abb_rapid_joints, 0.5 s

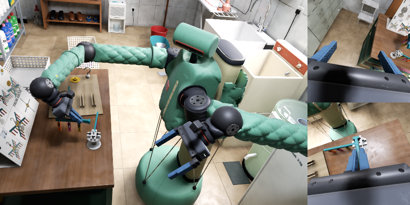R joints 94 3 -80 79 -48 102 -88, 633 260 1002, -63 7 -77, 12 99 0, 7. L joints 73 137 -43 132 -66 54 13, 361 643 1193, 78 7 -62, 11 -99 2, 110. Torso joints 482. Base. Camera 560 1080 1770, -23 -75 -62, -97 19 13
T_ROB_R: MoveAbsJ [94.2,2.6,-80.5,78.7,-47.7,101.9,-88.5], vmax, fine, tool0;
T_ROB_R: g_MoveTo 6.7;
T_ROB_L: MoveAbsJ [72.6,137.3,-43.1,131.7,-66.1,54.4,12.9], vmax, fine, tool0;
T_ROB_L: g_MoveTo 110.0;
Set_torso [481.9];
Set_base [0.0,0.0,0.0];

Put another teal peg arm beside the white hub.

T_ROB_R: MoveAbsJ [90.7,3.2,-82.8,80.2,-50.8,99.4,-90.1], vmax, fine, tool0;
T_ROB_R: g_MoveTo 0.0;
T_ROB_L: MoveAbsJ [72.6,137.4,-43.1,131.7,-66.0,54.4,12.9], vmax, fine, tool0;
Set_base [0.0,-0.1,0.0];
